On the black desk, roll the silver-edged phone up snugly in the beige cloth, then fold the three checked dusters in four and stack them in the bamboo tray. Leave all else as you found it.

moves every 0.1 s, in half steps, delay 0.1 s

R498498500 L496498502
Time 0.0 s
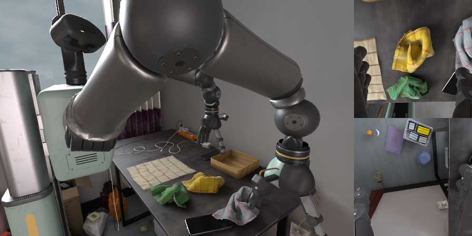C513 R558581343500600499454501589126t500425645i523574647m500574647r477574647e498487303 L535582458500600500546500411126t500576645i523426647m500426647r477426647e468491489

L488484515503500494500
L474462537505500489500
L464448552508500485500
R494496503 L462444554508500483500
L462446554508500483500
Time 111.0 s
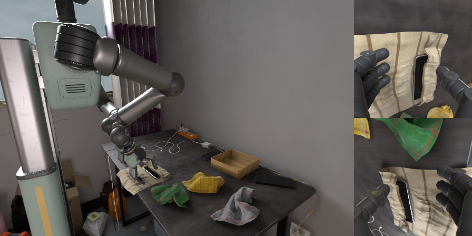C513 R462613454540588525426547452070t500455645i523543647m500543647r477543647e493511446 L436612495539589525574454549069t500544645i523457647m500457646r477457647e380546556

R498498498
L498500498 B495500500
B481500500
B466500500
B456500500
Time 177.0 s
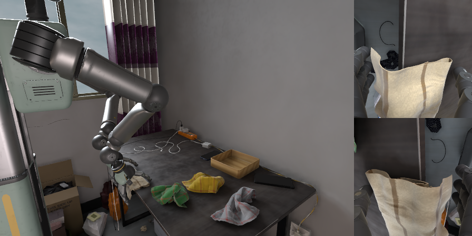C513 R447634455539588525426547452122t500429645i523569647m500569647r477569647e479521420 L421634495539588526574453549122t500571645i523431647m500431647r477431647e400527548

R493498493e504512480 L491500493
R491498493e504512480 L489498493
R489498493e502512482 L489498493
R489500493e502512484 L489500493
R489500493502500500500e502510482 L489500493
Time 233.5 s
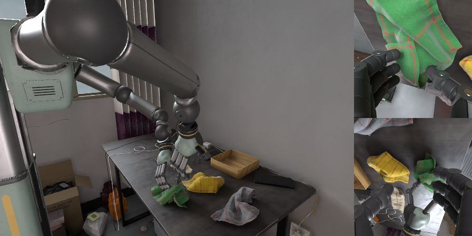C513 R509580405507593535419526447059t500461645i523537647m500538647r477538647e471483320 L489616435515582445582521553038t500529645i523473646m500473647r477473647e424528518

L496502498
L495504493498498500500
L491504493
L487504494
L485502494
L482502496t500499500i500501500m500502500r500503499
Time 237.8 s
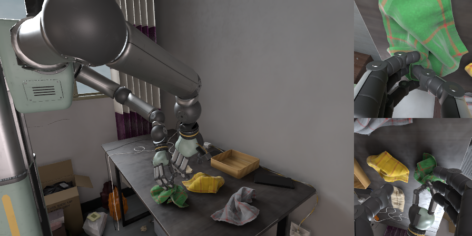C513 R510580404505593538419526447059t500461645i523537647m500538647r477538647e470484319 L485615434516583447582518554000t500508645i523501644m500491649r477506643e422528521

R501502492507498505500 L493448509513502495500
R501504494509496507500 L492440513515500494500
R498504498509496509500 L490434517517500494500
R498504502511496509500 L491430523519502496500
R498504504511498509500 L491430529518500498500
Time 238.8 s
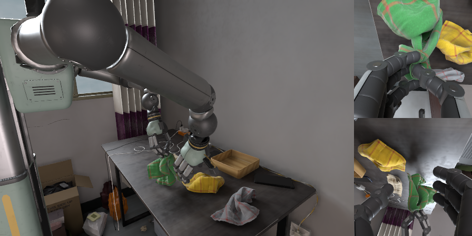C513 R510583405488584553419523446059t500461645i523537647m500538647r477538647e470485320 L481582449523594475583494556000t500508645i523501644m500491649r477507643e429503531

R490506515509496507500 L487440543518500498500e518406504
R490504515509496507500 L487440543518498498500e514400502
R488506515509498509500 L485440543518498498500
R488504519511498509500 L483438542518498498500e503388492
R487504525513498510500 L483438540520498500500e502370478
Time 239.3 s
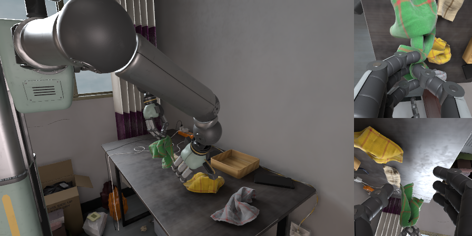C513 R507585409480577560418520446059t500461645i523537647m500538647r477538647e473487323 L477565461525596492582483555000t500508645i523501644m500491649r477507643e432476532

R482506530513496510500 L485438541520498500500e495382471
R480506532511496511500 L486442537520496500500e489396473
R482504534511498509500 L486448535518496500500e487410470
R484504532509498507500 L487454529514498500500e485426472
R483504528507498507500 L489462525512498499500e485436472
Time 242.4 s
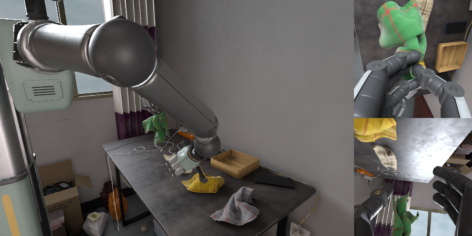C513 R500587423467562571417517446057t500462645i523536647m500537647r477537647e479492330 L473543476526595517579469553000t500508645i523501644m500491649r477507643e426440521

R491492525509506507500t500505500i500495500m500495500r500490500
R490490531513506510500t500506500i500495500m500494500r500495500
R488488539517508512500t500502500i500499500m500499500r500499500
R487488547521510514500t500508498i500496499m500496499r500498499
R484486551522510519500t500503500i500499500m500498500r500498500
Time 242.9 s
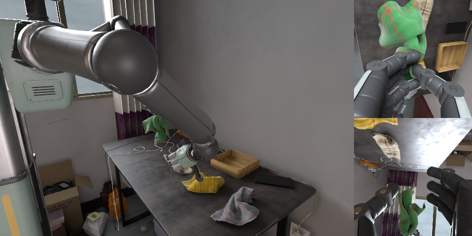C513 R498585432466550580413515453041t500470645i523529647m500528647r477528647e479497331 L473543476526595517579469553000t500508645i523501644m500491649r477507643e426440521

R486484555524510519500t500504499i500498500m500498500
R486486555524512519500t500499500
R484486557524512519500t500499500
R484486553522512517500
R487488545521510514500
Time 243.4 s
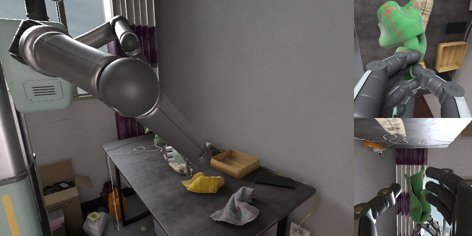C513 R495581447468525591407508465036t500473645i523527647m500526647r477526647e478509336 L473543476526595517579469553000t500508645i523501644m500491649r477507643e426440521

R489488541519510514500e498538522
R490490535515508512500
R491492529511506509500
R492494521509504507500
R494494513507504505500
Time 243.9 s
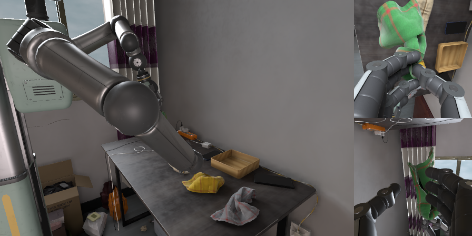C513 R493578457473507596404501472036t500473645i523526647m500526647r477526647e477517340 L473543476526595517579469553000t500508645i523501644m500491649r477507643e426440521

R495496507
hold
hold
hold
R495500506502500500500t500503500i500497500m500496500r500497500
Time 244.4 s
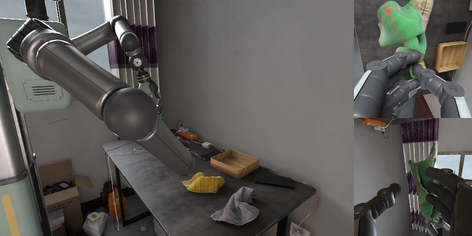C513 R493578458474505596404500474036t500473645i523526647m500526647r477526647e477518340 L473543476526595517579469553000t500508645i523501644m500491649r477507643e426440521

R495500509506500503500t500502500i500499500m500498500r500499500
R494502515510500503500t500508498i500496499m500496499r500496499
R494504519512500503500t500502500i500498500m500498500r500498500
R489504523516500504500t500504499m500497499
R489504527520500504500t500509498i500495499m500494499r500495499
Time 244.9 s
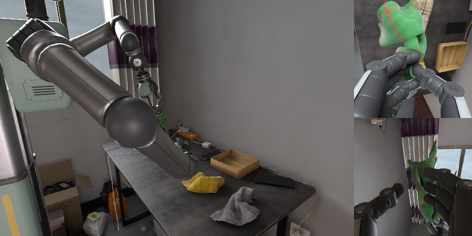C513 R491579462473495596404500473027t500477644i523523646m500522646r477523646e475525345 L473543476526595517579469553000t500508645i523501644m500491649r477507643e426440521

R488504533522498504500t500499500i500501500m500501500r500501500
R488504537523498507500t500497501i500499500m500501500r500500501
R488502537525500507500i500501501m500502501r500501501
R486502537525500507500t500497501
R488502535523500507500
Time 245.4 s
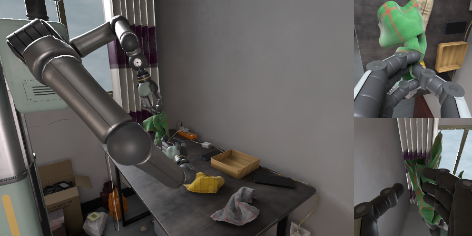C513 R489580471473472592404500472027t500477644i523522647m500522647r477522647e469541358 L473543476526595517579469553000t500508645i523501644m500491649r477507643e426440521

R488500537519500506500
R486496537512500503500
R488490533
R488486531
R491484527
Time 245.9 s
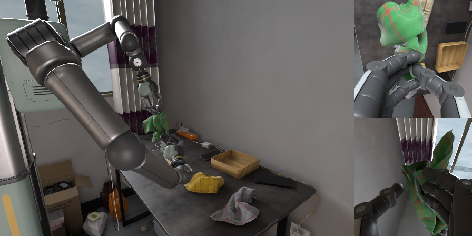C513 R486578480473463589404500471028t500477645i523522647m500522647r477522647e465548368 L473543476526595517579469553000t500508645i523501644m500491649r477507643e426440521

R491486523
R492488519
R492490513
R495492509
hold
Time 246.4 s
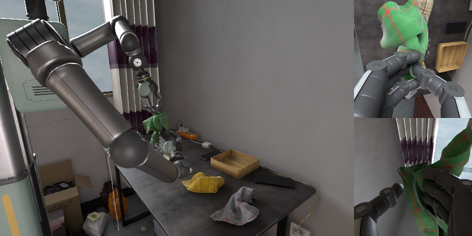C513 R484576485474463589404500471028t500477645i523522647m500522647r477522647e466547369 L473543476526595517579469553000t500508645i523501644m500491649r477507643e426440521

hold
hold
hold
hold
R500498504t500501500i500498500m500498500r500497500
R501500506t500504500i500495500m500495500r500494500
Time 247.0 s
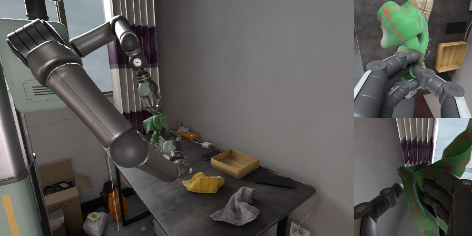C513 R485576485473463589404500471027t500477645i523522647m500522647r477522647e466547369 L473543476526595517579469553000t500508645i523501644m500491649r477507643e426440521

R501500506i500495500m500495500
R502500504t500504501i500495500m500495500r500494500
R502498504t500504501i500495500m500495500r500494500
R502498504t500505500i500495500m500495500r500494500
R500498504t500506500i500495500m500495500r500494500
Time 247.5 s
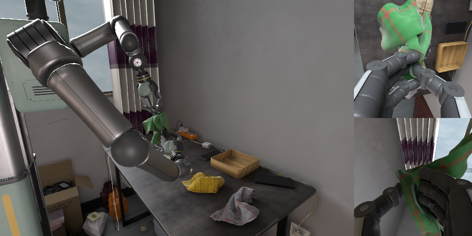C513 R486576487473463589404500471015t500482645i523515647m500514647r477513647e466547371 L473543476526595517579469553000t500508645i523501644m500491649r477507643e426440521

Rt500506500i500494500m500495500r500494500
R498498502t500505500i500494500m500495500r500494500
Rt500506500i500494500m500494500r500494500
Rt500506500i500494500m500494500r500494500
Rt500506500i500494500m500494500r500494500
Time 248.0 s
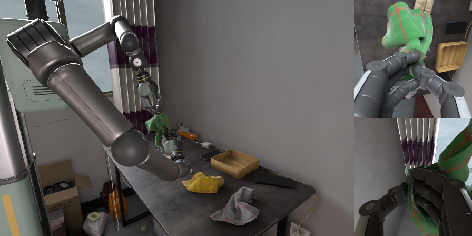C513 R486576487473463589404500471000t500490645i523507647m500507647r477505647e466547371 L473543476526595517579469553000t500508645i523501644m500491649r477507643e426440521

Rt500506499i500494499m500494499r500495499
Rt500507499i500495499m500493499
Rt500505498i500498499m500495498r500497499
Rt500511495i500496498m500491496r500495498
Rt500517491i500494497m500488494r500493496
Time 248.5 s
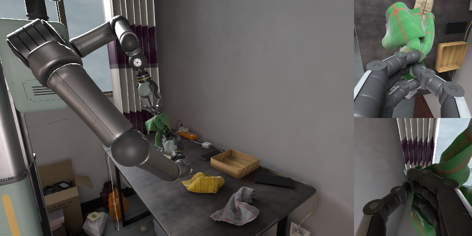C513 R486576487473463589404500471000t500491646i523501646m500507648r477499646e466547371 L473543476526595517579469553000t500508645i523501644m500491649r477507643e426440521

Rt500518491i500493497m500487494r500493496
hold
Rr500497499
hold
hold
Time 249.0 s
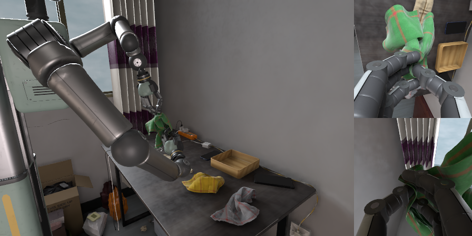C513 R486576487474463589404500471000t500495645i523494643m500509649r477495644e466547371 L473543476526595517579469553000t500508645i523501644m500491649r477507643e426440521

hold
hold
hold
hold
hold
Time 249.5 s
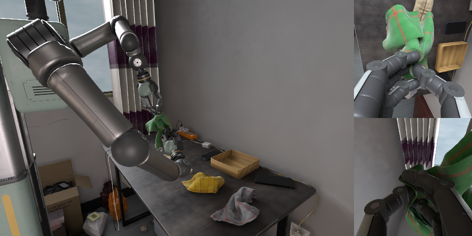C513 R486576487473463589404500471000t500495645i523494643m500509649r477495644e466547371 L473543476526595517579469553000t500508645i523501644m500491649r477507643e426440521

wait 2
Lt500489495r500499501
Lt500492496i500499501m500513495r500498501
Lt500493497i500498501m500512495r500497501
Lt500495498m500511496
Li500498501r500497501
L496496500t500496498i500498501m500510496
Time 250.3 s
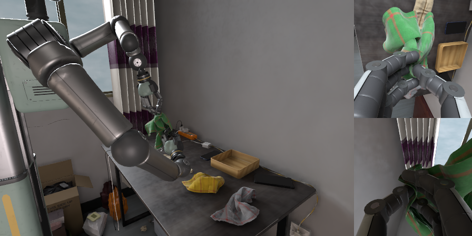C513 R486576487473463589404500471000t500495645i523494643m500509649r477495644e466547371 L473543476526595517579469553000t500509645i523499645m500491649r477504644e426440521

L494492497
L492490497r500499501
L492490497t500497499
L494490497
L494490497i500499500
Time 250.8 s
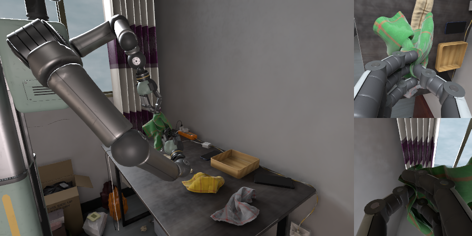C513 R486576487473463589404500471000t500495645i523494643m500509649r477495644e466547371 L472541475526595517579469553000t500509645i523498646m500491649r477502646e426438521

L494490497
L494490497
L494490497
L492490497
L492490497e494490495
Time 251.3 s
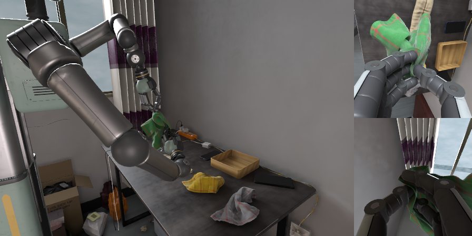C513 R486576487473463589404500471000t500495645i523494643m500509649r477496645e466547371 L471539474526595517579469553000t500510645i523497646m500492649r477502646e425437520

L494488497e493484491
Rr500496498 L494488495e491480489
L492490497m500508497e491482489
L492490497e493486493
L492488497
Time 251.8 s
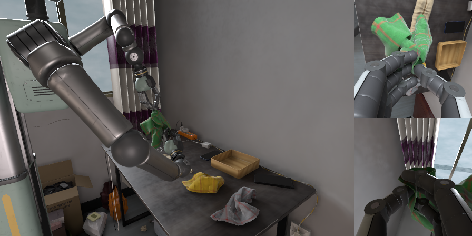C513 R486576487474463589404500472000t500495645i523494643m500509649r477495644e466547371 L470537473526595517579469553000t500510646i523497646m500493649r477502646e423432518

hold
hold
hold
hold
L496498500
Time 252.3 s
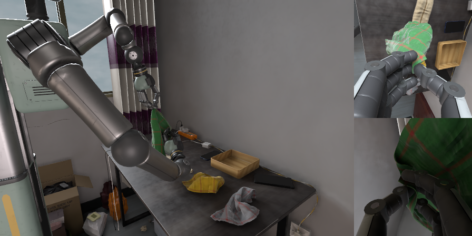C513 R486576487474463589404500471000t500495645i523494643m500509649r477495644e466547371 L470536473526595517579469553000t500510646i523497646m500493649r477502646e422432518

hold
hold
hold
hold
hold
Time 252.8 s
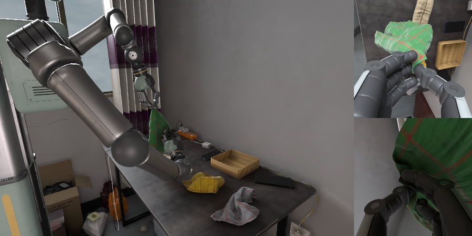C513 R486576487474463589404500471000t500495645i523494643m500509649r477495644e466547371 L470536473526595517579469553000t500510646i523497646m500493649r477502646e422432518

hold
hold
hold
hold
hold
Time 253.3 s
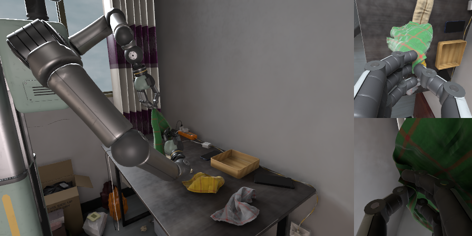C513 R486576487474463589404500471000t500495645i523494643m500509649r477495644e466547371 L470536473526595517579469553000t500510646i523497646m500493649r477502646e422432518

hold
hold
hold
hold
hold
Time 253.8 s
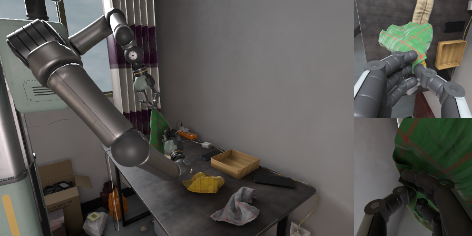C513 R486576487474463589404500471000t500495645i523494643m500509649r477495644e466547371 L470536473526595517579469553000t500510646i523497646m500493649r477502646e422432518

hold
hold
hold
hold
hold
